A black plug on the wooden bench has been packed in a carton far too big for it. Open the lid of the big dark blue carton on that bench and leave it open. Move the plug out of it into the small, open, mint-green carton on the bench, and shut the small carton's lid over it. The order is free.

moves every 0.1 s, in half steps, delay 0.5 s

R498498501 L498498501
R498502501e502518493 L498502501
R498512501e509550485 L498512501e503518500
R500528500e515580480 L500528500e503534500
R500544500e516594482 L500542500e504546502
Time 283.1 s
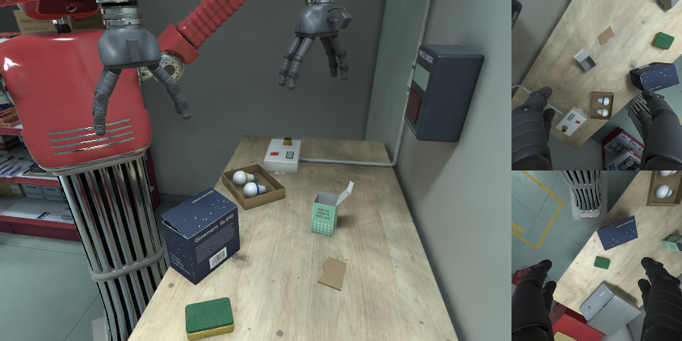C529 R446551384500600500588500547126t518426647i518574647m482574647r482426647e366507377 L531547433500600500412500453126t518574647i518426647m482426647r482574647e496491508

R501554502e517600483 L501554502e504552502
R500554503e516592487 L500554503e504552502
R498552504e512584490 L500550503e504552502
R498542501e511570494 L498540501e503548500
R498542501e512572496 L498542501e503548500
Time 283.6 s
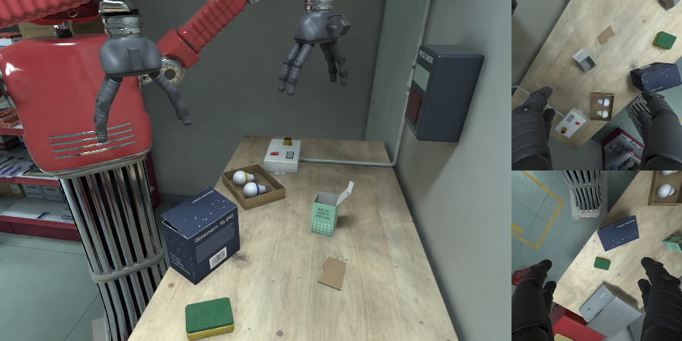C529 R446556384500600500588500547126t518426647i518574647m482574647r482426647e367516374 L531551433500600500412500453126t518574647i518426647m482426647r482574647e496495508

R500540503e512570496 L498542501e503546500
R500540503e512566496 L498540501e503546500
R498540501e509562495 L498540501e503546500
R498536501e505550496 L498536501e503544500
R498528501e504538499 L498528504e501542502
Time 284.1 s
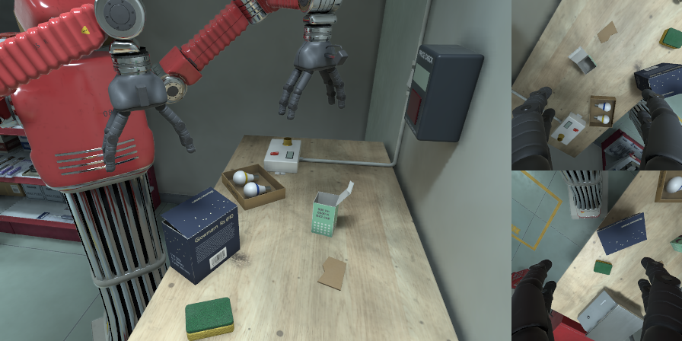C529 R446569384500600500588500547126t518426647i518574647m482574647r482426647e371538371 L531565433500600500412500453126t518574647i518426647m482426647r482574647e497508508

R498510504e503518500 L498510504e500526503
hold
hold
hold
hold
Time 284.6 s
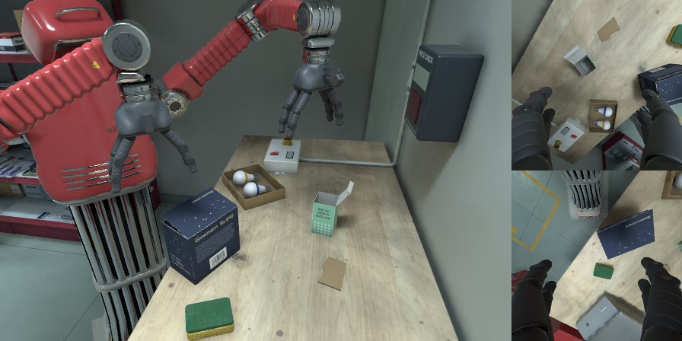C529 R446580384500600500588500547126t518426647i518574647m482574647r482426647e373555370 L531576433500600500412500453126t518574647i518426647m482426647r482574647e498520508

R507508505500516503500e498488504 L500500500500480500500
R510514510501532504500e499472508 L498498501500462500500
R511516514499540506500e500464513 L500496503500452500500
R513516513501540504500e501462514 L500496503500450500500
R513518513501540504500e504464517 L498498501500452500500
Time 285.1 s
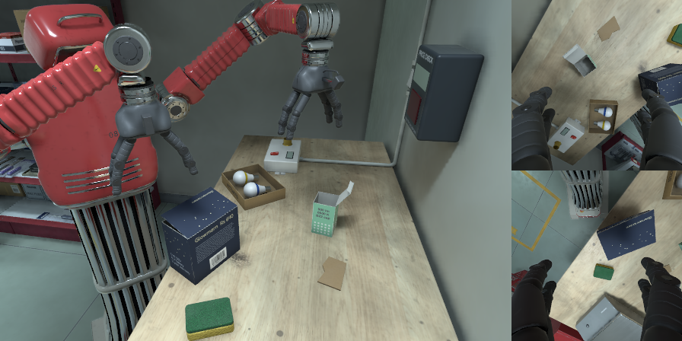C529 R446581385500600500588500547126t518426647i518574647m482574647r482426647e373557370 L530577433500600500412500453126t518574647i518426647m482426647r482574647e498523508

R512518511501540504500e505464519 L498498501500452500500
R512518511499540506500e509472521 L498498501500452500500
R513516513501540504500e514486517 L498496501499452498500
R513516513501540504500 L500498503500452500500e501500502
R512516511501540504500 L498498501500452500500e505506503
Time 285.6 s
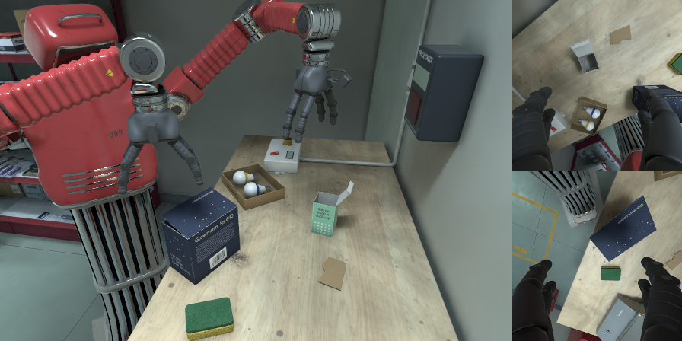C529 R449585387496600501598504520126t518426647i518574647m482574647r482426647e374550373 L531577433500600500434500425126t518574647i518426647m482426647r482574647e496521508

R513518513499540506500 L500498500500452500500
R513520513499540506500 L498498501500452500500e500500500
R512516511501540504500 L498496501500452500500e504506502
R512516511501540504500 L500498503500452500500
R510516510501540504500 L500498503500452500500
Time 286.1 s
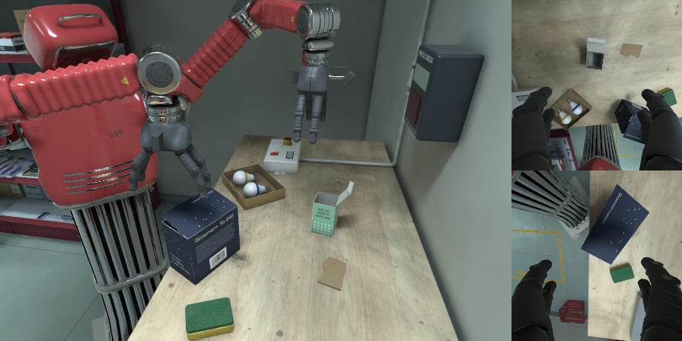C529 R452590390492600504598508484126t518426647i518574647m482574647r482426647e376545377 L530577433500600500471500404126t518574647i518426647m482426647r482574647e494518507

R508518509501538504500 L498498501500452500500e497498500
R506534508501526504500 L497496500500452500500e507506502
R508550509500516503500 L500498503500454500500
R505538506 L501498502500472500500
hold
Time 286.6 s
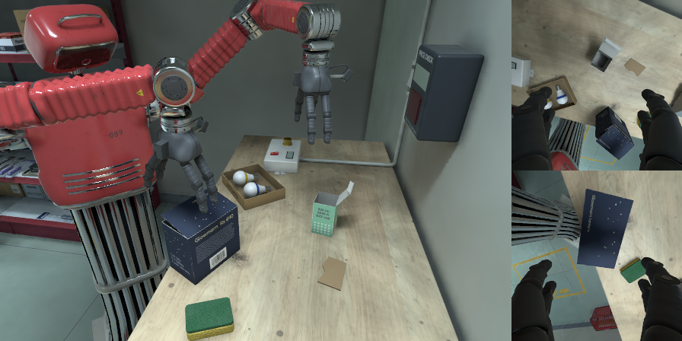C529 R456596392489599508585513450126t518426647i518574647m482574647r482426647e381547380 L531577433500600500515500401126t518574647i518426647m482426647r482574647e495519507

hold
hold
hold
hold
R498496501 L497496503
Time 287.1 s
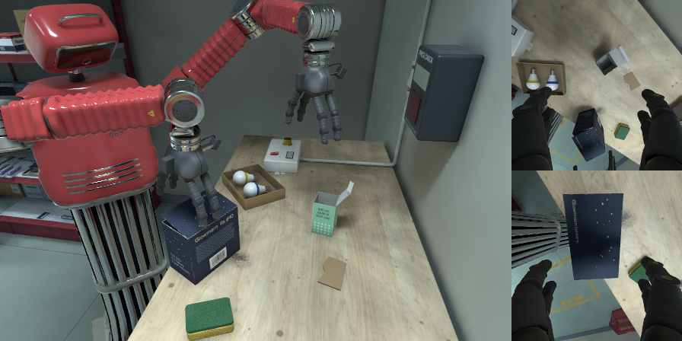C529 R457604394488599510575516436126t518426647i518574647m482574647r482426647e383552380 L531577433500600500547500412126t518574647i518426647m482426647r482574647e494518507

R498494501
hold
L498496501
L498496501
hold
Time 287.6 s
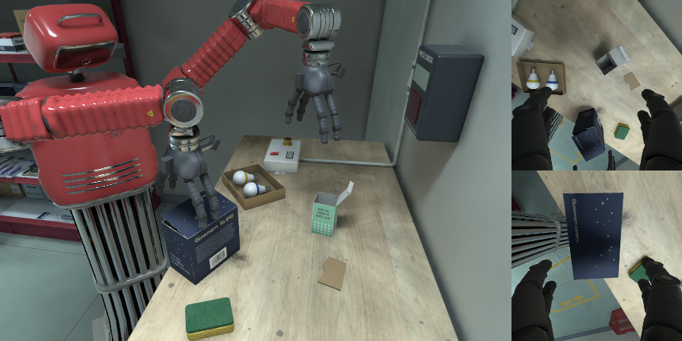C529 R457604394488599510575515436126t518426647i518574647m482574647r482426647e383552380 L531577433500600500547500412126t518574647i518426647m482426647r482574647e494518507

R497516505t500503500i500497500m500497500r500503500
R494548508t500507500i500493500m500493500r500507500
R491562508t500510500i500490500m500490500r500510500e495526484
R492552506t500511500i500490500m500490500r500510500e496520488
R497530505t500509500i500490500m500490500r500510500
Rt500507500i500490500m500490500r500510500
R498500501t500505500i500496500m500496500r500504500
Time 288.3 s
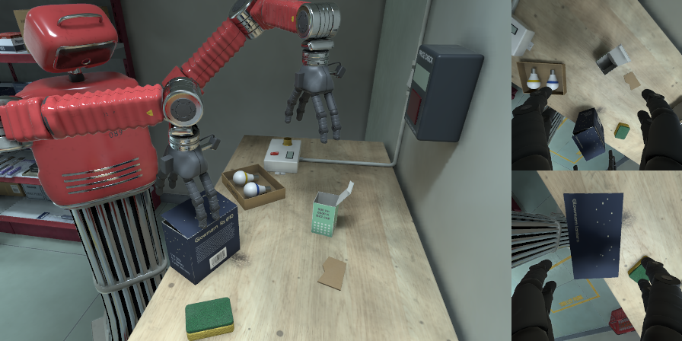C529 R457605394488599510575515436126t518427647i518573647m482573647r482427647e382552380 L530576433500600500547500412126t518574647i518426647m482426647r482574647e494518507

Rt500505500i500496500m500496500r500504500
Rt500502500i500500499m500500499r500501500
Rt500498500i500494500m500494500r500506500
R498496501501500502500
R500496500504500505500t500501500i500492500m500492500r500508500
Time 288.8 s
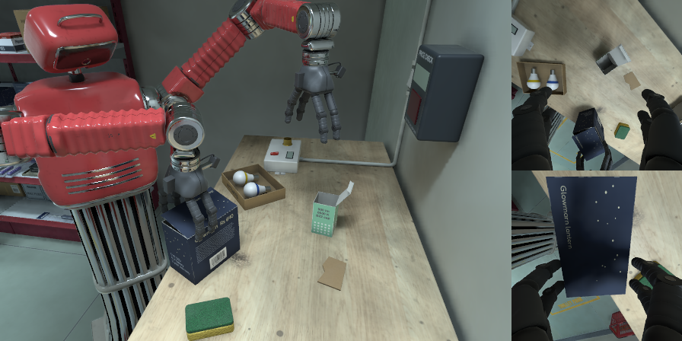C529 R456616395488599510575515436100t518442647i518558647m482558647r482442647e382557377 L530577433500600500547500412126t518574647i518426647m482426647r482574647e494518507

R501496502506500508500
R503496500508500509500
R502494499508500509500
R502494499508500509500i500494501m500494501
R501494502508500509500
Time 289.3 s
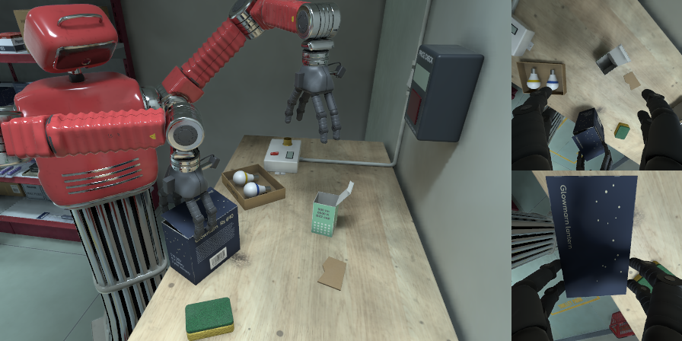C529 R456616395488599510575516436095t518443647i518554647m482554647r482445647e382557377 L530577433500600500547500412126t518574647i518426647m482426647r482574647e494518507

R502494499508500509500
R500496500506500508500
hold
hold
R498496501503500503500i500495500m500495500r500506500 L498496501500484500500
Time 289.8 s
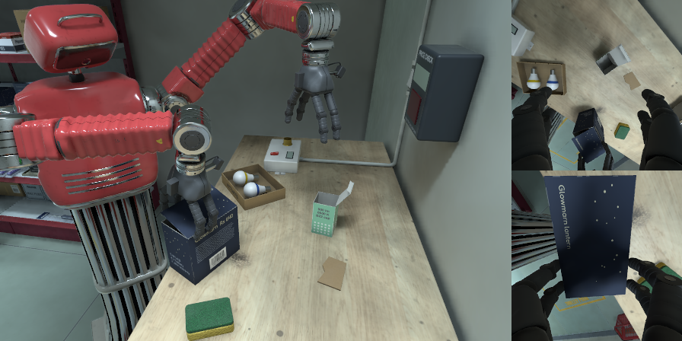C529 R456615395481597517574526438094t518443647i518553646m482553646r482445646e386559380 L530577433500600500547500412126t518574647i518426647m482426647r482574647e494518507

R501496502505500506500t500501500i500498500m500498500r500502500 L498498501500466500500e501502502
R501496502505500506500t500499500i500501500m500501500r500499500 L498498501500458500500e505508503
R501496502500500500500 L500498503500460500500
R498490507487500487500t500499500i500501500m500501500r500499500 L500496503500464500500
R493482511477500475500t500499500i500501500m500501500 L498496501500466500500e497496500
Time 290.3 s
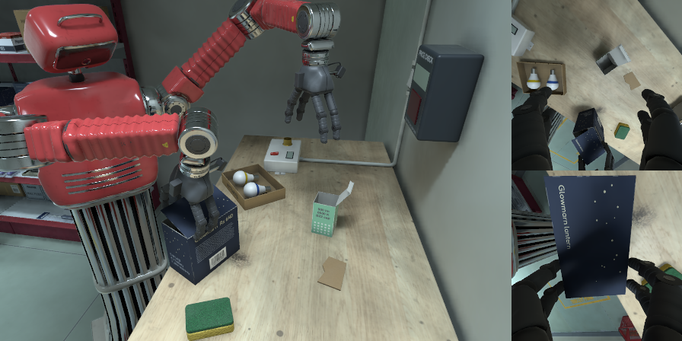C529 R456615395476595521572532439094t518443647i518553647m482553647r482445646e388561383 L530577433500600500547500412126t518574647i518426647m482426647r482574647e494518507

R494476518472500466500t500497500i500503500m500503500r500497500e442442457 L498496501500468500500e508508504
R496478529467500460500t500498500i500505500m500504500r500498500 L500498503500466500500
R498482538465500457500t500499500i500504500m500504500 L500498503500464500500e500500500
R498484542461500452500t500501500 L498498501500462500500
R502484540457500450500 L497496500499460498500e503504503
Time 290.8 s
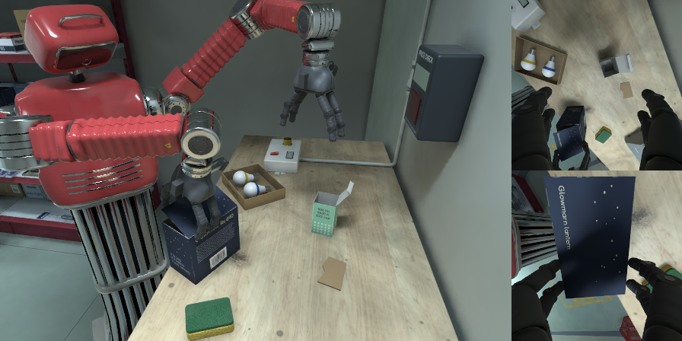C529 R457614395476595520572531438097t518442647i518554647m482555646r482443646e388560383 L531577433500600500573500431126t518574647i518426647m482426647r482574647e494518507

R504486540456500449500 L498498501499458498500e505508503
R502488534463498455500 L500498503500464500500
R501494520479498474500 L500498503500480500500
R498496504
L500498500
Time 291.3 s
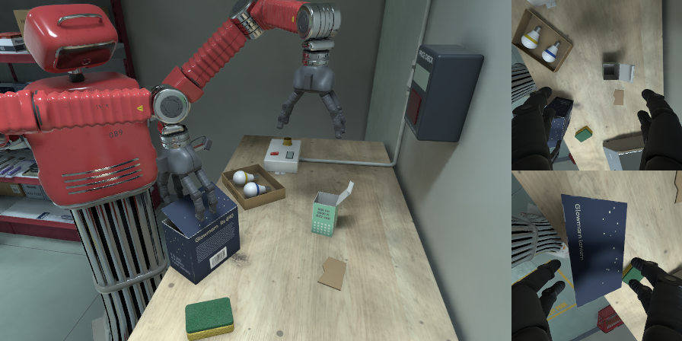C529 R457610401512599490575484436103t518440647i518559647m482559647r482441646e375545376 L530577433500600500590501457126t518574647i518426647m482426647r482574647e494518507

hold
hold
R507498497
R515498490
R521496485
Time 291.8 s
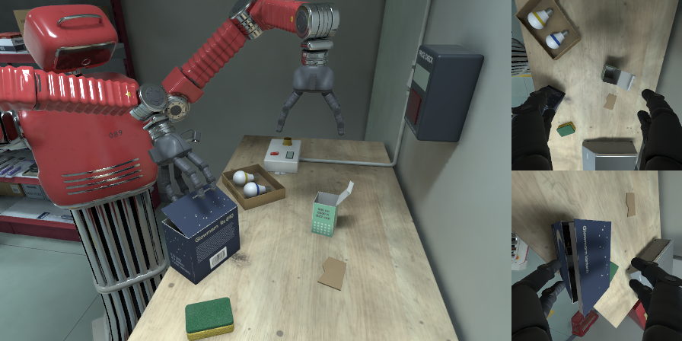C529 R458607407540585466565447446102t518441647i518559647m482559647r482441646e372535380 L530577433500600500598500480126t518574647i518426647m482426647r482574647e494519507

R522490482
R516480487
R509468492e497488505
R512458490e495484507
R517450486e497488505
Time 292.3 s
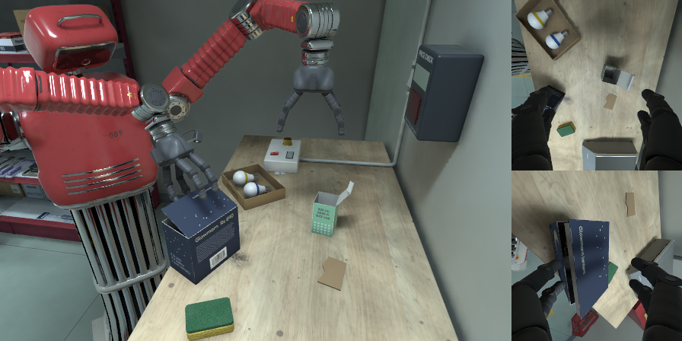C529 R460607406540585466565447445102t518441647i518559647m482559647r482441646e372535380 L530577433500600500598500480126t518574647i518426647m482426647r482574647e494519507

R523450481e499492506
R528456477e503494507
R529462476
R529468476
R525476480
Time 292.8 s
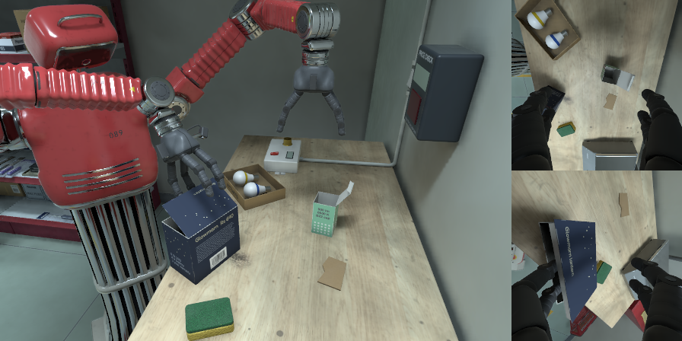C529 R464602402540585466565447445102t518440647i518559647m482559647r482441646e372534381 L530576433500600500598500480126t518574647i518426647m482426647r482574647e494519507

R519484485
R511490491
R503494497499500498500
hold
hold
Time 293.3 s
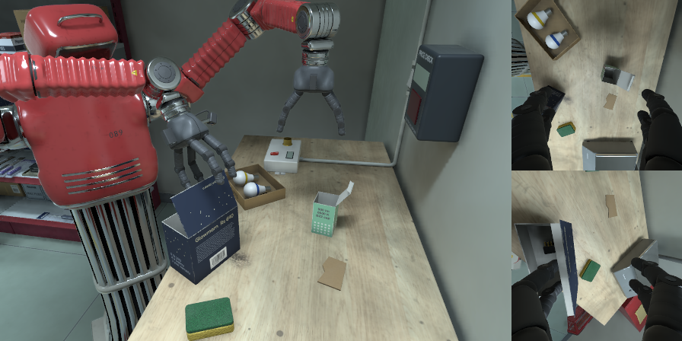C529 R471592396540585466565448445102t518440647i518559647m482559647r482441646e374533382 L530577433500600500598500480126t518574647i518426647m482426647r482574647e494518507

R486510514t500503500i500498500m500498500r500503500 L498496501500482500500
R472522526t500506500i500495500m500495500r500506500 L498498501500464500500
R466520528497500497500t500509500i500491500m500491500r500510500 L498496501500454500500e503504500
R464508529494500492500t500510500i500489500m500489500r500511500 L497496503500452500500
R456502541492500491500t500508500i500489500m500488500r500512500e476470502 L500498503500454500500e501502502
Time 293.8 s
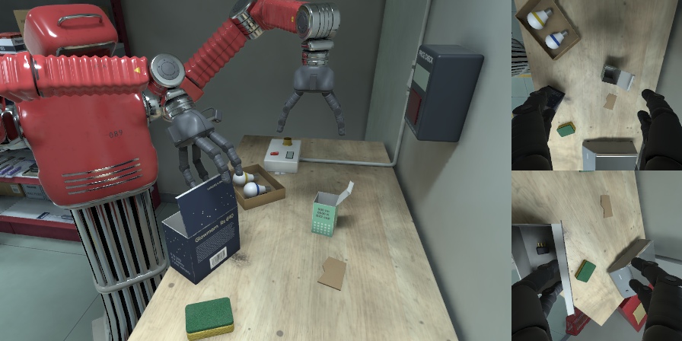C529 R474590394540585466565447445102t518440647i518559647m482559647r482441646e375534383 L530577433500600500598500480126t518574647i518426647m482426647r482574647e494518507

R440506554491500489500t500506500i500489500m500488500r500512500e474464506 L498498501500454500500e503502500
R435518553491500489500t500504500i500488500m500488500r500512500e479474506 L497496503500456500500e508510504
R444536545492500491500t500505500i500488500m500488500r500512500e494488505 L500498503500456500500
R472556526t500507500i500488500m500488500r500511500e511506504 L501500502500454500500
R497564505t500508500i500495500m500495500r500505500 L500498500500454500500e499498498
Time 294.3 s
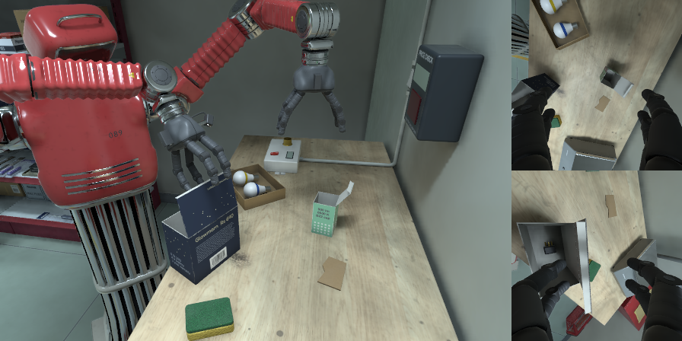C529 R468593399543583464563444446085t518449647i518551647m482551646r482450646e372533381 L530577433500600500600500509126t518574647i518426647m482426647r482574647e494518507

R512560490t500509500i500495500m500495500r500504500 L500496500500456500500e505508503
R517546486t500510500 L501498502500458500500
R511524491t500503499i500493499m500493499r500506499 L500498503500474500500
R503508497t500501500i500499500m500499500r500501500
Rt500502500
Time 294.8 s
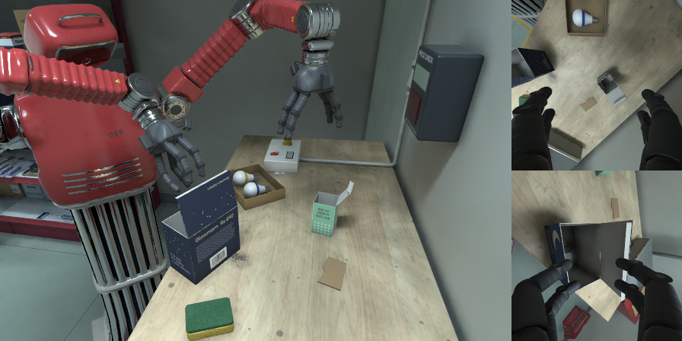C529 R456601410550576458558435451060t518458647i518534647m482534647r482467646e369527383 L530577433500600500588500548126t518574647i518426647m482426647r482574647e494518507

Rt500504500i500497500m500497500r500503500
Rt500506499i500493499m500493499r500506499 L500498500
R508498494506500508500t500498500i500499500m500500499r500499500
R516498487513500516500t500486501i500515501m500515501r500485501
R520500484516500520500t500478501i500525501m500526501r500475501
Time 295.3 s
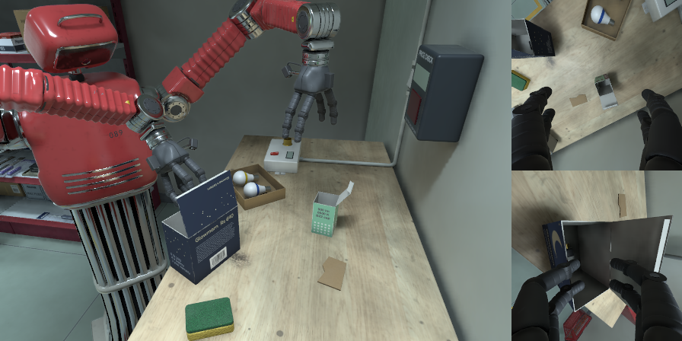C529 R458611407549577459558436450043t518468646i518527646m482527646r482473646e373533382 L530577433500600500571500571126t518574647i518426647m482426647r482574647e494518507

R520502484519500523500t500482500i500523500m500523501r500478501
R519504485520500522500
R516506487519500520500t500495499
R512506490515500519500t500499500r500496499
R511504494511500514500
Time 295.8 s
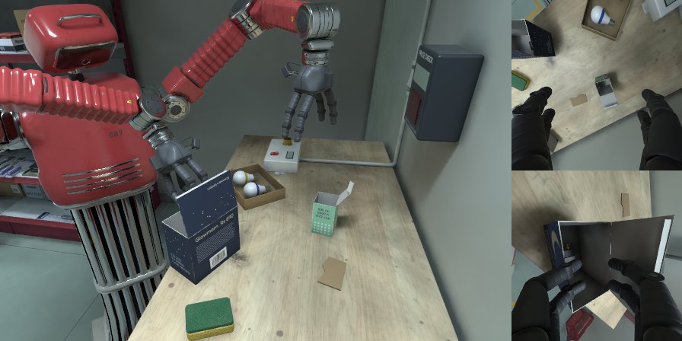C529 R460611406545581462562441448044t518468647i518528647m482528646r482472646e373535381 L530576433500600500571500570126t518574647i518426647m482426647r482574647e494518507

R507504497508500509500r500499499
R503502497505500506500
hold
hold
R498498501500500500500
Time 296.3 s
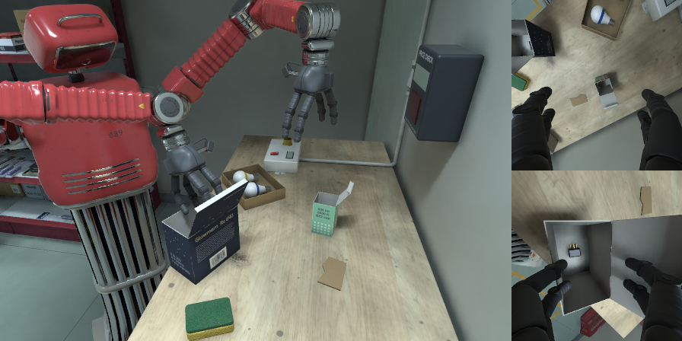C529 R464613402528593476571463440085t518449646i518550647m482550647r482450647e376542379 L530577433500600500571500570126t518574647i518426647m482426647r482574647e494518507

hold
R498496501 Lt500498500i500502500m500502500r500498500
R496484501 L494500499t500495500i500505500m500505500r500495500
R492470499 L490502498t500492500i500508500m500508500r500492500
R479446481e470470491 L487502497t500490500i500510500m500510500r500490500
R464430459 L485504497t500490500i500511500m500511500r500489500
